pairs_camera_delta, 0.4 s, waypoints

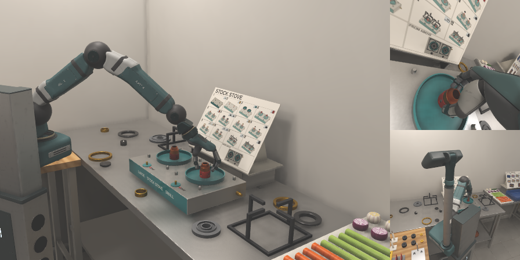R 40 143 1529, -2 95 31, 99 7 -13, 45, tips 16 16 125, 24 76 126, 6 76 125. Base. Camera 695, 1 -96 -29

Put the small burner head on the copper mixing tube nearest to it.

position x=+0 y=-10 z=-3 grip=+3 thumb thumb_x=+0 thumb_y=-1 thumb_z=+0 index index_x=+0 index_y=+3 index_z=+0 middle middle_x=+0 middle_y=+3 middle_z=+0 | base forward=+0 left=+0 turn_left=+0.0
